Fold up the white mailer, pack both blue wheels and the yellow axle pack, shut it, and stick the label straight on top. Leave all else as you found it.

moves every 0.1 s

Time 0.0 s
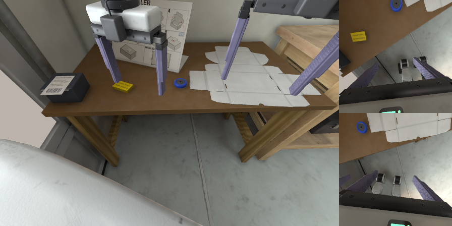C550 R546546308500600500593500462128e593490250 L477558321500600500593500462128e405503307 E522550

hold
R500498500 L500498500
R500494500e500494500 L500494500e500494500
R500488500e500487500 L500488500e500487500
R500483500e500482500 L500483500e500482500
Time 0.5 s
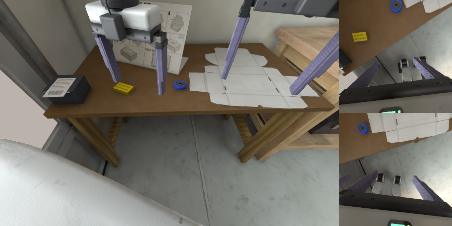C550 R546545308500600500593500462128e593490250 L477558321500600500593500462128e405504307 E522550

R500478500e500480500 L500478500e500480500
R500474500e499478500 L500474500e501478500
R500476500e499478500 L500476500e501478500
R500478500e499479500 L500478500e500479500
R500481500e500480500 L500481500e500480500
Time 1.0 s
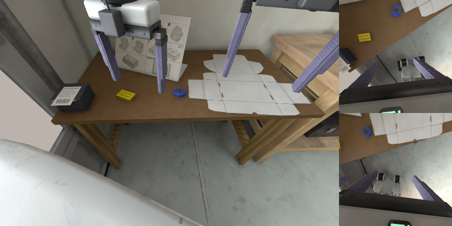C550 R547544308500600500593500462128e592489250 L477556321500600500593500462128e405502307 E522550

R500480500e500480500 L500480500e500480500
R500480500e500480500 L500480500e500480500
R500481500e500480500 L500481500e500480500
R500481500e500480500 L500481500e500480500
R500480500e500480500 L500480500e500480500
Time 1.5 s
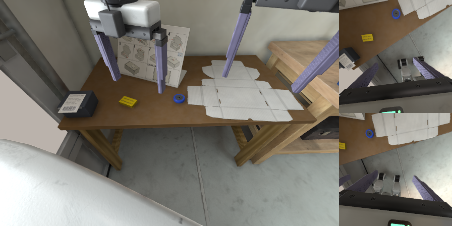C550 R547544308500600500593500462128e592490250 L477556321500600500593500462128e405503307 E522550

R500479500e500480500 L500479500e500480500
R500480500e500480500 L500480500e500480500
R500481500e500480500 L500481500e500480500
R500481500e501481500 L500481500e500480500
R500480500e500480500 L500480500e500480500
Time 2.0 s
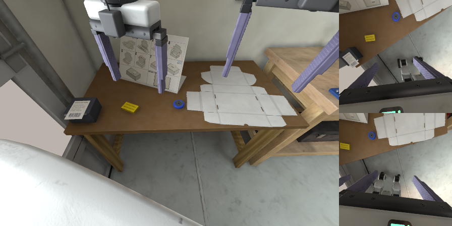C550 R546544308500600500593500462128e592489250 L477556321500600500593500462128e405502307 E522550

R500481500e500480500 L500481500e500480500
R500484500e501481500 L500484500e499481501
R500490500e502485501 L500489500e499485501
R500496500
hold
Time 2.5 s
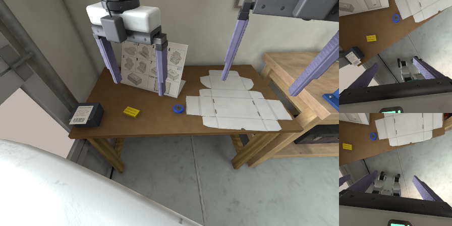C550 R546546308500600500593500462128e593490250 L477558321500600500593500462128e404503307 E522550

hold
hold
hold
R492501496499503505460 L506502497498495497460
R483504492497506511460 L513505493495490495460
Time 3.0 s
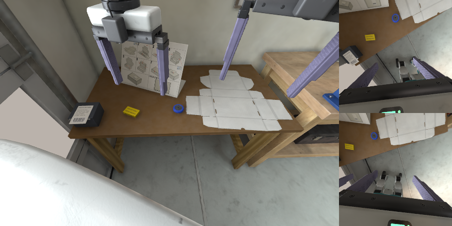C550 R544546307495600499591504459127e593490250 L479559320503600498594497467128e404503307 E522550

R473504487495509517460 L520507489491484492460
R466502483492512521460 L526508487489479490500
R458496479488516526460 L532507485485473488460
R454489477485520530460e523519492 L537505483481468486460e496508502
R455480478482522531460e523518489 L540501485479466487460
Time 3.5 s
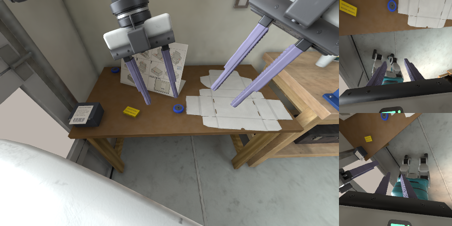C550 R526545297455589489571528436038e603498247 L494563313526595481596476511064e404507309 E522550

R459473480480522530462 L540496488478466488460
R465467485478522529500 L538492493476467489460
R472462490476521528500 L537489496475468489476
R479459495474520527500e518517487 L536487500475468490500e496507500
R485458500473520526500 L534484504474469491500e497505500
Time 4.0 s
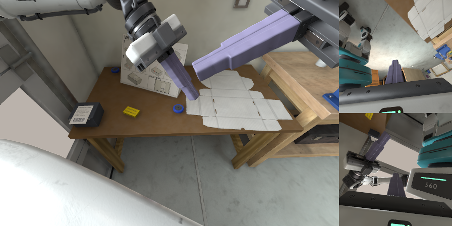C550 R508527290413547488523518404000e614508241 L515558310559574469564480575000e402512310 E522550

R491459505472520524500 L532481510473470491500e497506500
R497460509471519524500 L531480515472470491500e497506500
R504462514471518524500 L529479519471470490500e497506500
R510466518470517523500 L526478523471471490500
R515472521469516522500 L522477529471472489500
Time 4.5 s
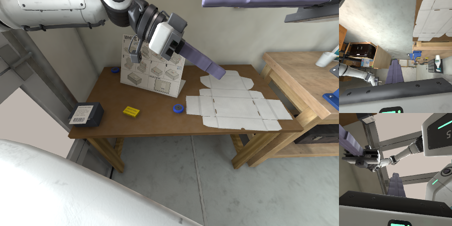C550 R508506296400503509491466406000e621516232 L531547319586547478513522597000e402515310 E522550

R519477525469516521500 L519475534471472488500
R524484528469517521500 L515474539472473487500
R528490529469517521500e509509480 L511473544473473485500
R532499531468517520500 L505471552475472482500
R534508532468517519500 L499469557478471481500
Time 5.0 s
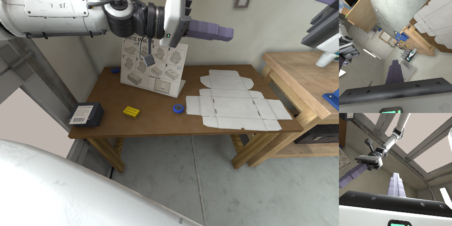C550 R523499313415481549493412453000e626522223 L538531345598514514480573565000e401517310 E522550

R539520532469520517500 L492469557478471480500
R544530531470523515500 L487472554477472480500
R549540527470524512500 L482480550475475480500
R550546523470524511500 L478488545472477481500
R547547517469524513500 L475498540470478481500
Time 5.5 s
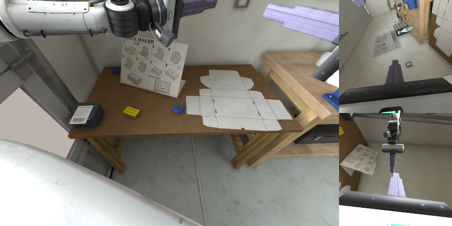C550 R548519328447502585511401509000e629525212 L529520372582499557493599513000e401518311 E522550

R542546509469522517500 L475504534469479482500
R537545503470521519500 L474512528468479483500
R534545498470521520500 L474518523468479483500
R529543493471521521500 L474524516468480484500
R526542489472522521500 L474529509467480485500
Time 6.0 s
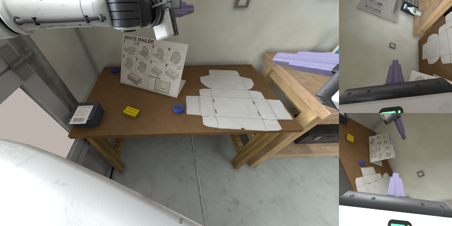C550 R567543327475538589556431545000e629525208 L514530385557519580530586458000e403518312 E522550

R522540485472523521500 L475532500467479486500
R519537481473524520500 L477535492467479487500
R516533478474525519500 L478537482466479488500e506492501
R513529475474526519500 L479538473465479490500
R510524473474528517500 L480535461465478492500
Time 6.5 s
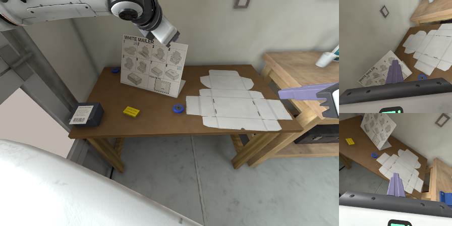C550 R576562315492573568593481531000e629523211 L502549375534559573568539437000e405515312 E522550

R507518471474529515500e494484518 L481533451465478494500
R505510470475531513500e492481520 L482529441465479497500
R504503470477532510500e490480521 L482523434465480500500e508489500
R502497474480529506500 L484514436470483502500e507490500
R500492479484525503500 L486507444476486503500e506491500
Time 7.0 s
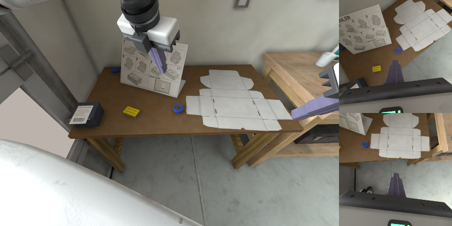C550 R578564300505594533598502479000e624513221 L492561343515592537589503455000e408511312 E522550

R499490484489519501500 L489502457482491504500e505493500
R499491489492514500500 L492500469487494503500e504495500
R500495495 L496500483493497502500
R500499499499502500500
hold
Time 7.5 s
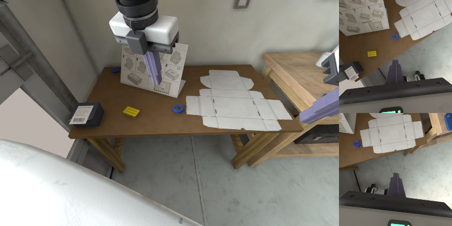C550 R578562296509597523592500462000e621508226 L489562332509597523593500462000e409509312 E522550

R500500500
hold
hold
B500500497
B500500488
B500500475
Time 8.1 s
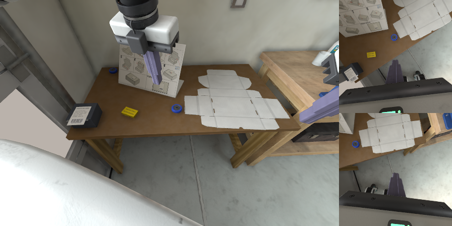C550 R578561296509597523593500462000e621508227 L490562332509597523593500462000e409509311 E522550

L501499500 B500500461
R502500499 L502499500 B500500450
B500500440
B500500433
B500500428
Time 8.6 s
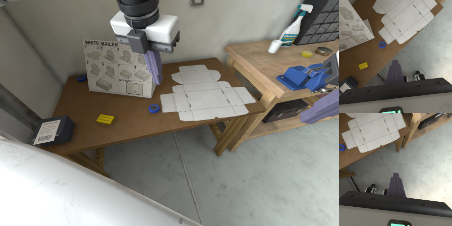C550 R578561296509597523593500462000e621509229 L490561332509597523593500462000e407509310 E522550

B500500426
L501500500 B500500425
B500500428
B500500433
B500500440
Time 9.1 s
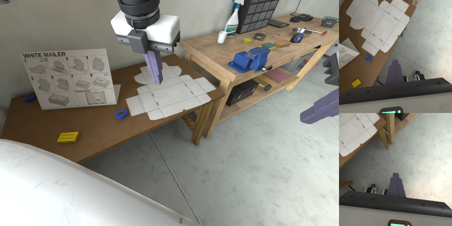C550 R578561296509597523593500462000e621509229 L490561332509597523593500462000e408509311 E522550

L499500500 B500500449
B500500461
L499500500 B500500473
L498500500 B500500486
R498500501 B503500496
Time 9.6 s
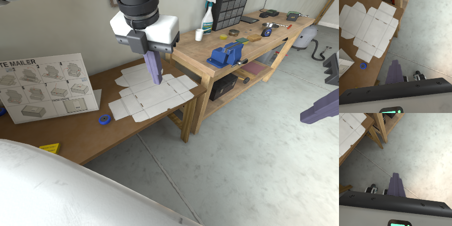C550 R578561296509597523593500462000e621509226 L490562332509597523593500462000e410509312 E522550

L499500500 B510500501
B520500501
B530500499
B539500499
R501501501 B547500499
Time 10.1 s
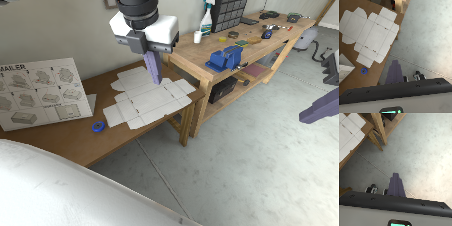C550 R577561296509597523593500462000e620508224 L490561332509597523593500462000e409509310 E522550

B554500498
B560500498
B564500498
B567500499
B568500498
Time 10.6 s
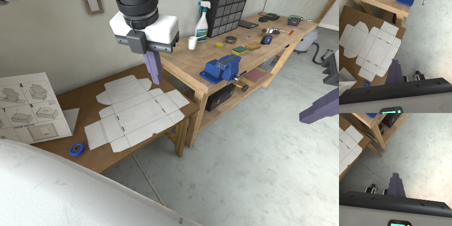C550 R578561296509597523593500462000e620508223 L490562332509597523593500462000e408509309 E522550

B567500498
B565500498
B561500499
B557500499
B551500499
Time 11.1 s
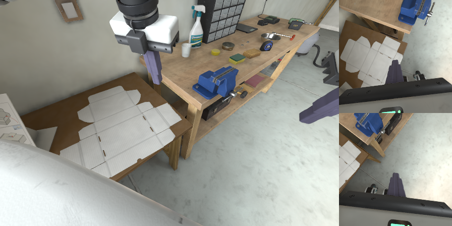C550 R578562296509597523593500462000e621508226 L490562332509597523593500462000e409509312 E522550

B543500499
B534500499
B526500499
B516500499
B506500500
